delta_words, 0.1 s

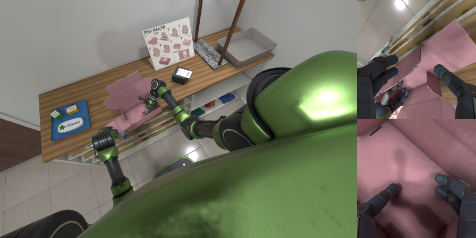R -252 771 463, -55 83 11, 7 -8 99, 60, tips 0 -39 146, 12 38 147, -12 38 147. L -365 719 251, 13 91 40, -95 1 30, 59, tips 0 38 146, 12 -38 146, -12 -38 146. Base. Camera 1594, 0 90 43, 100 0 0

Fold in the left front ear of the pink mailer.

R down 10 near 1 tipaway 1 tipright 1 open 3t500497501i500499500m500499500 L left 16 down 29 away 12 tipaway 0 close 1t500500500i500501500m500500500 B500500500
